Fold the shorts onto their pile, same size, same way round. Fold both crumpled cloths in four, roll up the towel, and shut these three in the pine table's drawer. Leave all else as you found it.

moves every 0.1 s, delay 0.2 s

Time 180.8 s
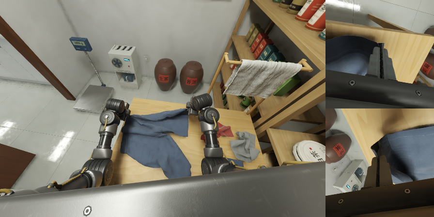C554 R540667367491591540480538410002e552640272 L434678362500595532518469593003e430637268 E494554

R508526516489499497500 L505511506493499500500
R507525515489499497500 L505511505493499499500
R507522513491500497500 L505509504494500499500
R506519511492500498500 L504507503494500500500
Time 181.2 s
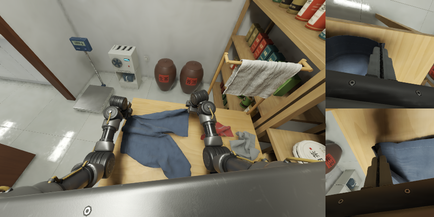C555 R543677373495596526481525405002e555636283 L436682364500598522518478596003e430634275 E494554

R505514508494500498500 L503505503496500500500
R503508506496500499500 L502503502497500500500
R502504502 L501502501
hold
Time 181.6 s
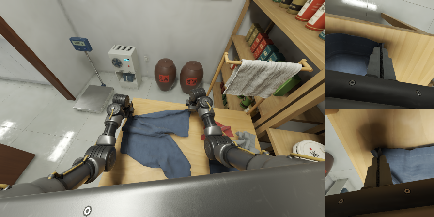C555 R545685378498599515482515403002e557631293 L437685366501599515517485597003e431630280 E494554

hold
hold
hold
hold
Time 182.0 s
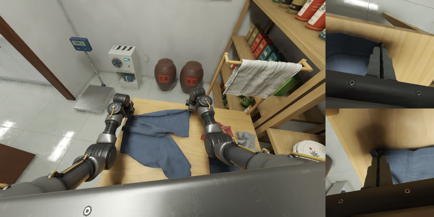C554 R546686378499599514482513403002e557630294 L437686366501599514518486597003e432630281 E494554

hold
R499501501
hold
hold
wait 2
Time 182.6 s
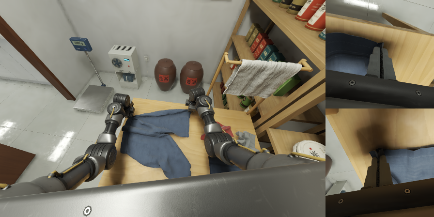C555 R545686379499599514482513403002e557630294 L437686366501599514518486597003e432630281 E494554

R500500499500500500510 L500500500500500500510
R501500499500500500506 L500500500500500500505
R501500500500500500516 L500500500500500500518
R501499501 L500499500
R500496501500500500528 L500497500500500500531
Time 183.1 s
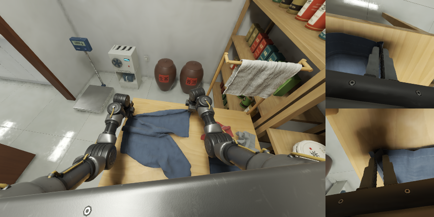C555 R545686378499599514482513403012e557630294 L437686366501599514518486597006e432630281 E494554

R500488502 L501489502
R500479505500500500521 L502480504500500500525
R499474506500498500500 L503473505500502500500
R499474505499494499504 L504474504499504500504
